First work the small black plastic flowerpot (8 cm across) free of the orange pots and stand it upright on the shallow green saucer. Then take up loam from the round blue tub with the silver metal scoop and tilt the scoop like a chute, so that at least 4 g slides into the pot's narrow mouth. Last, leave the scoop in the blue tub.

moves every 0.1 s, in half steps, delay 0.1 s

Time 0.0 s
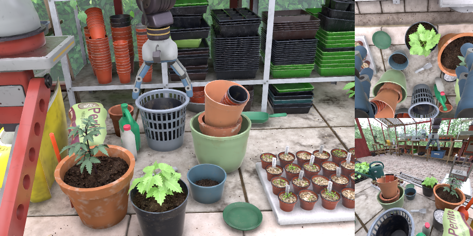C528 R486596469499600500400499502126t518426647i518574647m482574647r482426647e477439468

hold
B500495500
B500484500
B500469500
B500455500
B500446500
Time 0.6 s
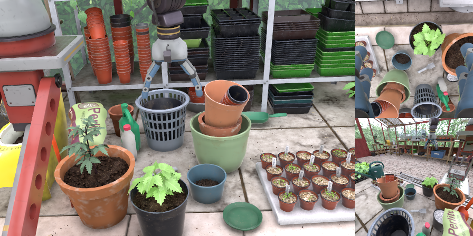C528 R495595469499600500400499502126t518426647i518574647m482574647r482426647e483439468

B500443500
B500446499
B500454499
B501466500
B501481500
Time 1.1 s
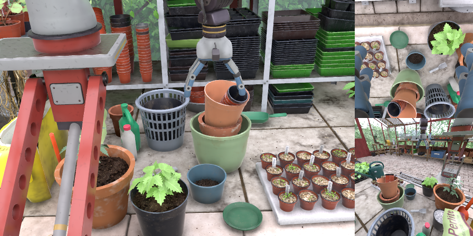C528 R523596468499600500400499502126t518426647i518574647m482574647r482426647e512439467

hold
hold
hold
hold
hold
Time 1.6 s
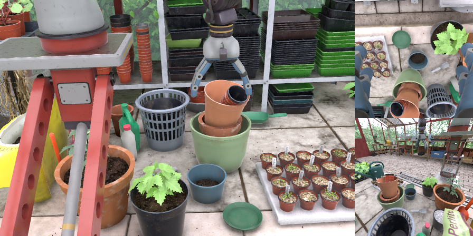C528 R526596468499600500400499502126t518426647i518574647m482574647r482426647e517439468

R505504512502494501500t500501500i500499500m500499500r500501500
R511508526506488502500t500505500i500495500m500495500r500505500
R518516549510480503500t500508500i500492500m500492500r500508500
R527522569513470504500t500510500i500490500m500490500r500509500
R532530587515462505500t500510500i500490500m500490500r500510500
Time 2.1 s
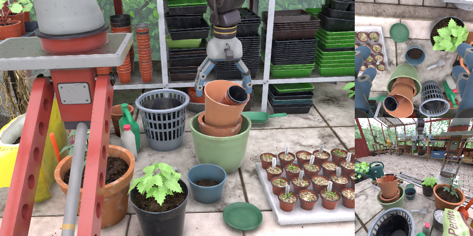C528 R529598476497600505400498491118t518433647i518567647m482567647r482433647e518441471

R538530595517458505500t500503501i500497501m500497501r500503501
R541532600520456504500t500508502i500484502m500484502r500517502
R541532600520458502500t500496499i500499499m500499499r500501499
R540532602520458502500t500499498i500500498m500500498r500500498
R540532602520458502500t500500498i500505498m500505498r500495498
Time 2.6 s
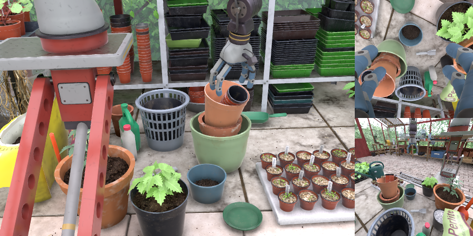C528 R539607503489598518412499452099t518440647i518555648m482555648r482445648e524452484

R541532600521458500500t500511501i500486501m500486501r500514501
R541532600521460498500t500502500i500501500m500501500r500499500
R538532601522460496500
R538532601522458496500
R541532600525460495500
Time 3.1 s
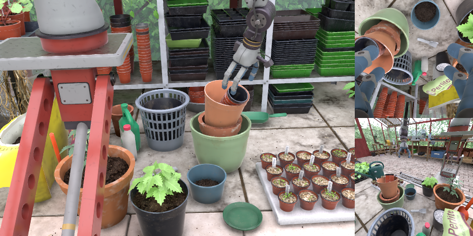C528 R549616530479593530437511423098t518443647i518556647m482556647r482444647e527468497

R541534600525460493500
R538534601524460491500
R539532600524460491500
R537530591522464490500
R531526578520470489500
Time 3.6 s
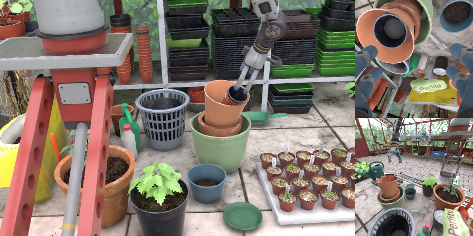C528 R559625558472587540472532410100t518442646i518558647m482558647r482442647e529490508

R522518559515478492500
R516512536510486495500
hold
R501502504502498499500
hold
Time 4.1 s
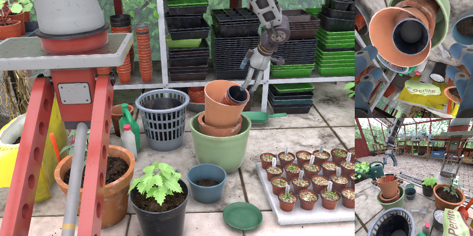C528 R564628569470585543488541410100t518442646i518558647m482558647r482442647e528504512

R500500500
R500500500t500502500i500498500m500498500r500502500
R498508506t500505500i500495500m500495500r500505500
R495520511
R490536520502500501500i500495500m500495500r500505500
R487548529t500502500
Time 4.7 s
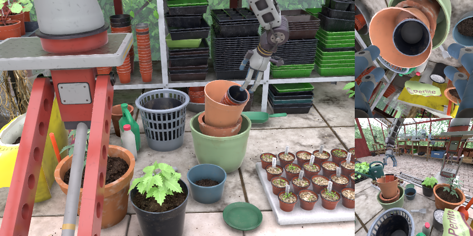C528 R563630570470585543488542410093t518446646i518554647m482554647r482446647e528506513

R484556533t500500501i500499500m500499500r500501500
R484556533502500501500t500502500i500494500m500494500r500506500
R484552531t500499500i500499500m500499500r500501500
R486544525t500502500i500498500m500498500r500502500
R488534519t500501500i500502500m500502500r500498500
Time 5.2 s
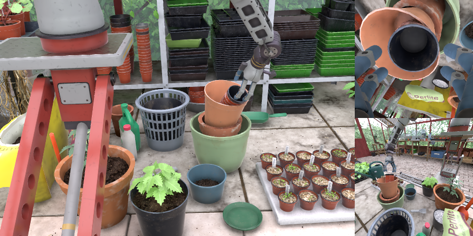C528 R559644578469584545488543411085t518448647i518549647m482549647r482451647e524522517

R491526516t500501500i500502500m500502500r500498500
R495518511
R496512505
hold
hold
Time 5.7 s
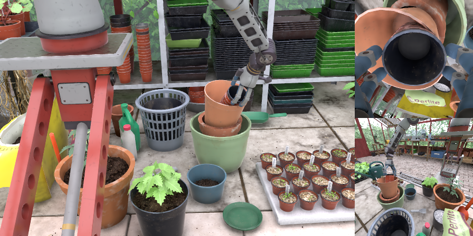C528 R557651582469584545488543411087t518449647i518551647m482551647r482449647e521530518

Rt500503500i500498500m500498500r500502500
Rt500506500i500495500m500495500r500505500
hold
Ri500495500m500495500r500505500
Ri500495500m500495500r500505500
Rt500501500i500495500m500495500r500505500
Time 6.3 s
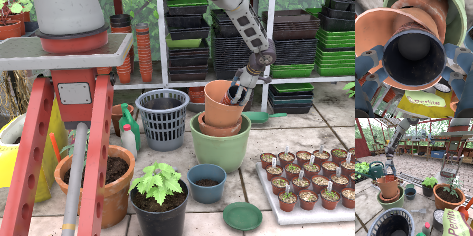C528 R557651582469584545488543411076t518454647i518546647m482546647r482454647e521530518

Rt500502500i500495500m500495500r500505500
Rt500503500i500495500m500495500r500505500
Rt500505500i500495500m500495500r500505500
Rt500505500i500501500m500495500r500499500
Rt500501500i500499500m500499500r500501500
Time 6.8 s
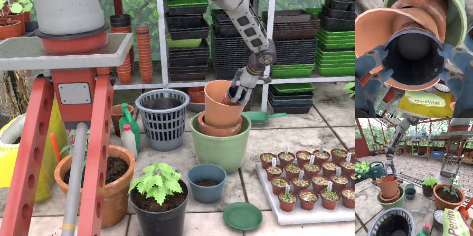C528 R557651582469584545488543411068t518457647i518541647m482539647r482459647e521530518

Rt500503499i500493499m500494499r500507499
Rt500507499i500487498m500489498r500512498
Rt500510499i500484498m500485498r500515498
hold
Rm500487498
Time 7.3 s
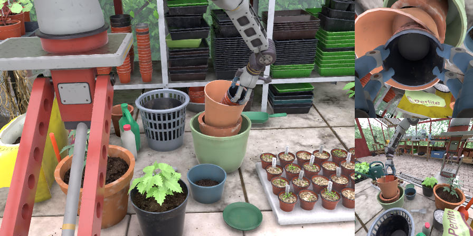C528 R557651582469584545488543411064t518459646i518539646m482537646r482461646e521530518

hold
hold
R501496498
R504490495
R507480490
R509472484
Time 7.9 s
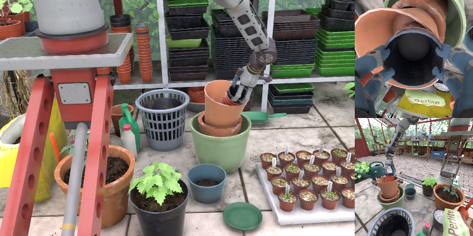C528 R557649581469584545488543411063t518459646i518539646m482536646r482461646e522529518

R515458477
R521446471
R524438468
R523438467
R518452474
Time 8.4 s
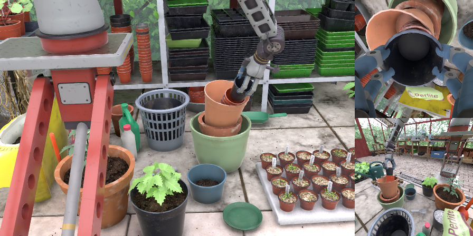C528 R562636574469584545487543411063t518459646i518539646m482536646r482461646e526515515

R512470483
R507486492
hold
R499500502
hold
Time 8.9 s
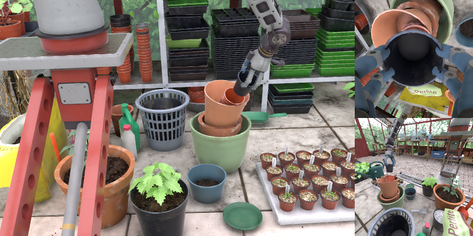C528 R565630571469584545488543411063t518459646i518539646m482536646r482461646e528508512

hold
hold
R498502487496502499500
R493504469492504498500
R488506442487508494500
R483510418482512490500
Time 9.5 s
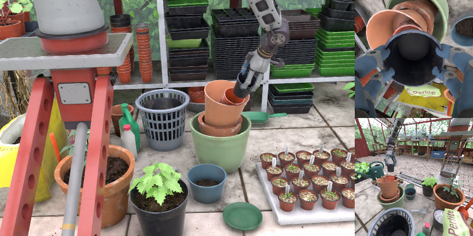C528 R564631566471586542486540409063t518459646i518539646m482536646r482461646e528505512

R481512396476514489500
R477514384472516487500
R475514382472516487500
R475514382472516487500
R476516380471516487500
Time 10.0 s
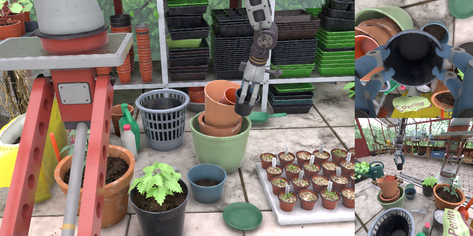C528 R558635537486596525476521405063t518459646i518539646m482536646r482461646e530490505

R475516382471516487500
R478514393476514489500
R480514408482512490500
R485510433486510492500
R489506459491506495500
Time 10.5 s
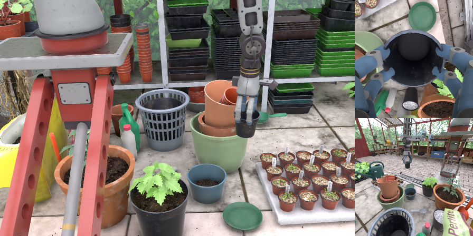C528 R552639508498600505465504406063t518459646i518539646m482536646r482461646e532484498

R496504480
R498502493498500499500
R500500500498500499500
hold
R500500500
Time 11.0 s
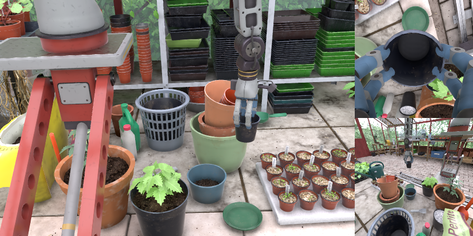C528 R551639504500600502463502407063t518459646i518539646m482536646r482461646e533484496

hold
hold
R498500499
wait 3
R500502500
R499508502e501508502
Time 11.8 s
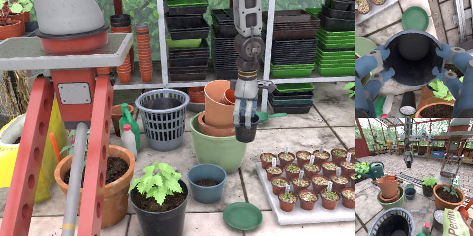C528 R551639504500600502463502407063t518459646i518539646m482536646r482461646e533484496

R499518504e500516506
R501528504e504526507
R499536502e504532507
R501540498e505538506
R499552502e506550506
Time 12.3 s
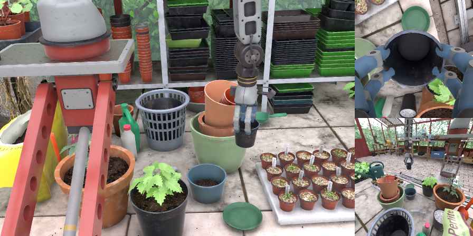C528 R551646505500600502463502407063t518459646i518539646m482536646r482461646e533489498

R501548498e507548504
R500544500e506544506
R501540498e505540504
R501542498e505542504
R498544499e505544504
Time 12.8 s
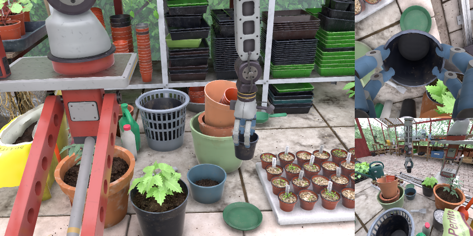C528 R551659505500600502463502407063t518459646i518539646m482536646r482461646e535502499

R498540499e503540503
R501540498e504540501
R500544500e503544503
R501544498e503544503
R501544498e504544501
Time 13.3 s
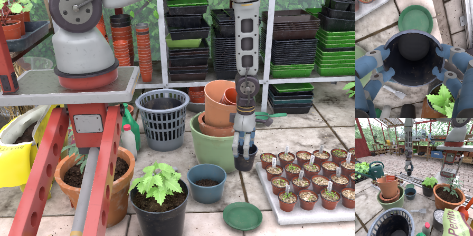C528 R551671505500600502463502407063t518459646i518539646m482536646r482461646e536513500

R501544498e504544501
R500542500e501542502
R498544499e503544503
R499542498e502542501
R501542498e502542501
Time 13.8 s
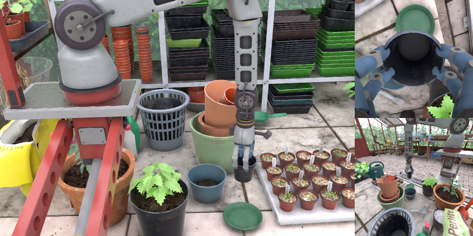C528 R551683504500600502463502407063t518459646i518539646m482536646r482461646e537525501

R501544498e502544501
R501546498e502546501
R501546498e502546501
R500544500e501544502
R500540500e499540502
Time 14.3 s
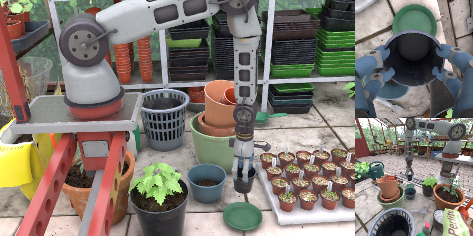C528 R551695504500600502463502407063t518459646i518539646m482536646r482461646e538537501

R500538500e500538500
R500536500e500536500
R501528498e498528499
R501518498
R500510500e500510500
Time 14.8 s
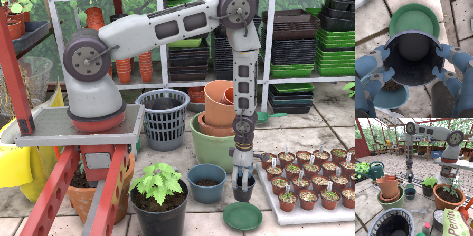C528 R551704504500600502463502407063t518459646i518539646m482536646r482461646e538547501

hold
hold
hold
R500502500
R502514501
R502532501498500499500
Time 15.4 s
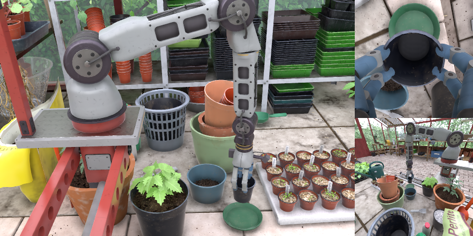C528 R551705504500600502463502407063t518459646i518539646m482536646r482461646e538549501

R502558501
R502576501
R504576499498500499500
R504566499
R504548501
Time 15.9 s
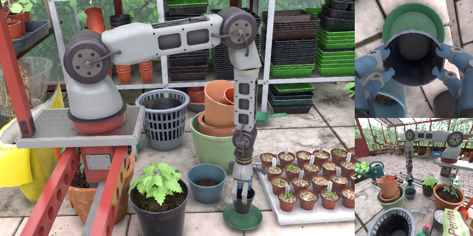C528 R551720504500600501463501407063t518459646i518539646m482536646r482461646e540564501

R504530501
R504516501
R502510501t500506499i500490499m500491499r500510499
R502506501t500502500i500497500m500497500r500503500
Rt500499500i500501500m500501500r500499500
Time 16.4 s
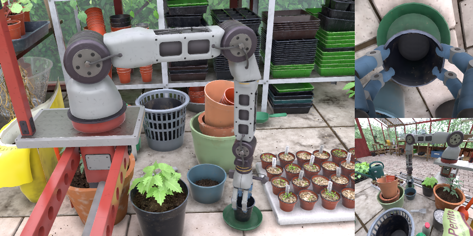C528 R552728504500600501463501407064t518459646i518539646m482536646r482461646e540572502

hold
Rt500499500
Ri500501500m500501500r500499500
Rt500497500i500502500m500503500r500497500
Rt500493500i500507500m500509500r500493500
Rt500491500i500510500m500512500r500490500
Rt500494500
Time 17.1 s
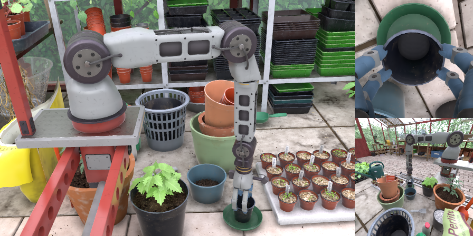C528 R552729504500600501463501407073t519454646i518543646m482542646r482456646e540572502

Rt500498500m500505500r500496500
hold
Rt500501500
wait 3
R500490500
R500478500
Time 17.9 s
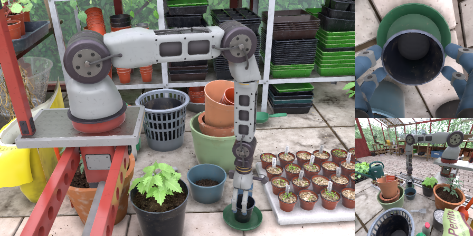C528 R552729504500600501463501407086t519449646i518551646m482551647r482449646e540572502

R497458503500498500500
R489444509t500502500i500498500m500498500r500502500
R478434523499494502500t500505500i500494500m500495500r500506500
R464432537499488504500t500508500i500491500m500491500r500509500
R448434553499484504500t500510500i500489500m500489500r500511500
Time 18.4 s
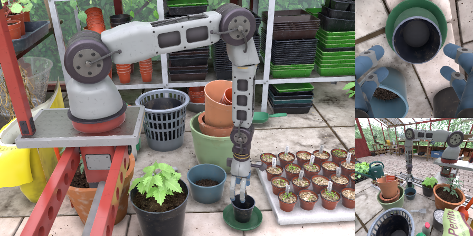C528 R549715507500600500467500406079t519453646i518548646m482548646r482453646e539560504

R438444565498480506500t500508500i500489500m500489500r500511500
R440458561499480504500t500505500i500495500m500495500r500505500
R446470555499482504500t500504500i500495500m500495500r500505500
R448476555499482504500t500505500
R438482565499478504500t500503500i500494500m500494500r500506500
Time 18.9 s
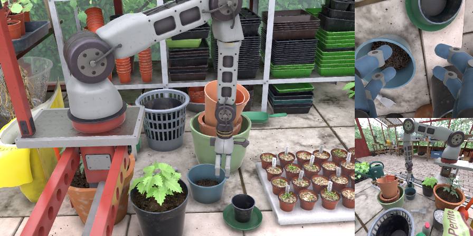C528 R534702523497600498484498401057t519463647i518536646m482536647r482464646e531545521

R429490575499474504500t500501500i500499500m500499500r500501500
R423496581499472502500t500502500i500497500m500497500r500503500
R422498585499470502500t500501500i500501500m500501500r500499500
R419500586500468500500
R422500585502468501500i500501500
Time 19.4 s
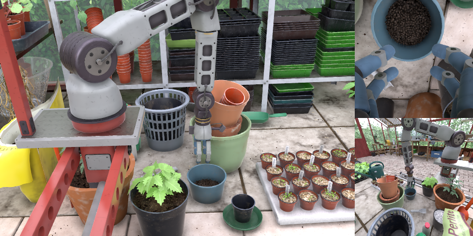C528 R514700544495600495510495401051t519466647i518533646m482533647r482467647e517543544

R424504584502468499500
R427510582502470499500
R430522579502474499500
R434536574504476499500
R437552571504476499500
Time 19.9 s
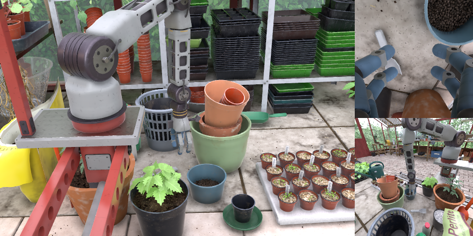C528 R493704565499600495537496407052t519466647i518534646m482534647r482466646e495545566

R440560567504478499500
R445558563504480499500
R455550553505484497500
R469534539504488499500
R482520524504494499500
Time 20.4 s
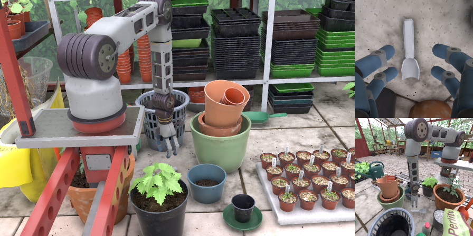C528 R479718581501600498553498415052t518466647i518534646m482534647r482466646e477560578

R493510510
hold
hold
R500500500
R500510500t500504500i500496500m500496500r500504500
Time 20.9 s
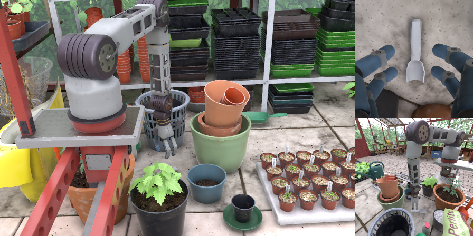C528 R477720584501600500554499416052t518466647i518534646m482534647r482466646e474563580

R502526499t500506499i500491499m500491499r500509499
R503546497499502502500t500501500i500499500m500499500r500501500
R503562497t500501500i500498500m500498500r500502500
R501570496500502500500t500499501i500501501m500501501r500498501
R503570497500504500500
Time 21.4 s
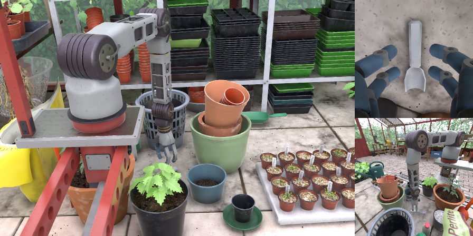C528 R478732583500600499554499416044t518470646i518529646m482530646r482471646e475572580

R503562497502504501500
R503550497
R500536500
R500526500
R500518500
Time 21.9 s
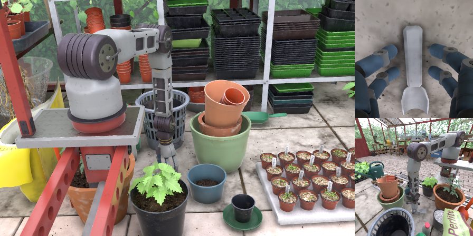C528 R478745583500600500552500415044t519470647i518530647m482530647r482470647e476587578

R500512500
hold
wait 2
Rt500505500i500496500m500496500r500504500
Rt500506500i500494500m500494500r500506500
Rt500506500i500494500r500506500
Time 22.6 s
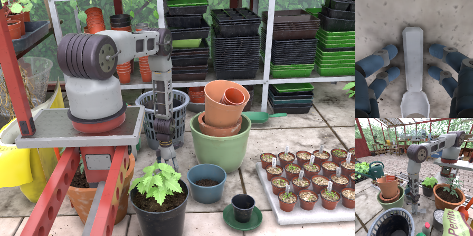C528 R478747582500600500552500415042t519471647i518529647m482529647r482470647e476590578

Rt500506500i500494500m500494500r500506500
Rt500506500i500494500m500494500r500506500
Rt500506500i500494500m500494500r500506500
Rt500506500i500494500m500494500r500506500
Rt500501499i500499499m500494499r500506499
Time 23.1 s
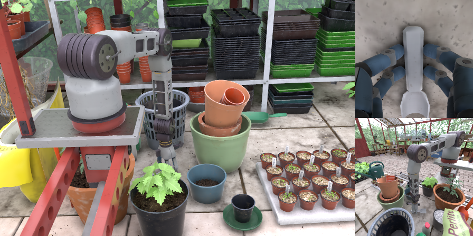C528 R478747582500600500552500415024t519480647i518520647m482522647r482480647e476590578

Rt500506497i500491497m500493497r500507497
Rt500517493i500477490m500478491r500521491
Rt500526488i500464481m500466482r500534482
Rt500528486i500461478m500462479r500537479
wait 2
R500492500
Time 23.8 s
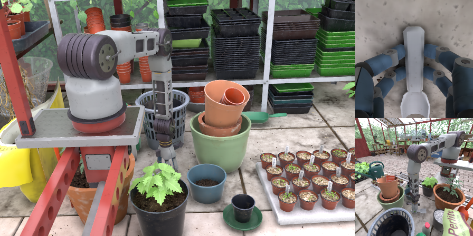C528 R478748582500600500552500415019t519483646i518519646m482518646r482483646e476590578

R500480500
R503464503502496501500
R506450508506490500500
R511442512511478499500
R518440518518464497500
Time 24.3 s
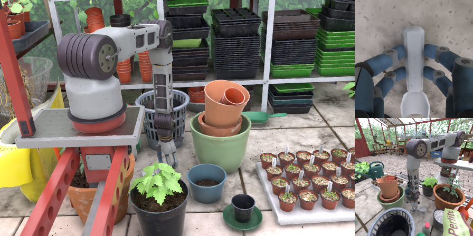C528 R479739584500600504557503418019t519483646i518519646m482518646r482483646e477583579

R521442519524452497500
R522444517529444500500
R517442512531440501500
R515440505532440499500
R514440494530440497500
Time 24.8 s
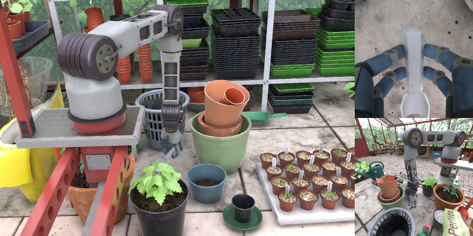C528 R484723588494596527588518457019t519483646i518519646m482518646r482483646e487569574

R513442485530440497500
R513442479532438499500
R513442471532438499500
R516442461532440499500
R518444453530440499500
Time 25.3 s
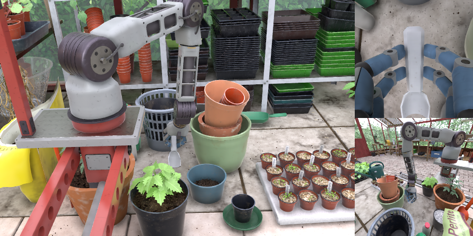C528 R487706584475585546597519518019t519483646i518519646m482518646r482483646e504559561

R523446444530440499500
R527450439530440499500
R529458440527444500500
R527466445523452499500
R522476456517466499500
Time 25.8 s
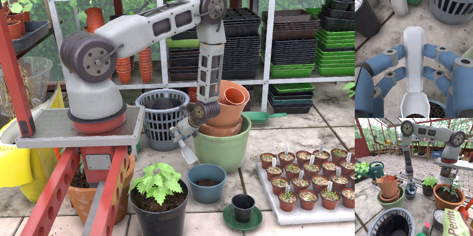C528 R493692569450573548573505568019t519483646i518519646m482518646r482483646e522552541

R514484473510478501500
R508494488504488501500
hold
R500500500500500500500
hold
R501502498
R507514496506500508500
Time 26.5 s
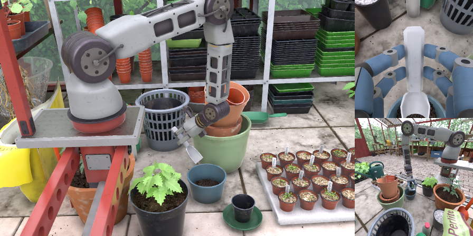C528 R495689563444569545562499578019t519483646i518519646m482518646r482483646e526551533

R516530490512500516500
R526546483518500522500
R534558479523500528500
R534566477523500528500
R530568476520500523500
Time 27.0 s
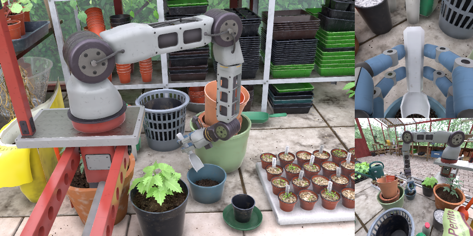C528 R500698560434553553562499578019t519483646i518519646m482518646r482483646e533571524

R525562478514502515500
R519558485508502509500
R514552490503500505500
R511544491
R511530491497500495500
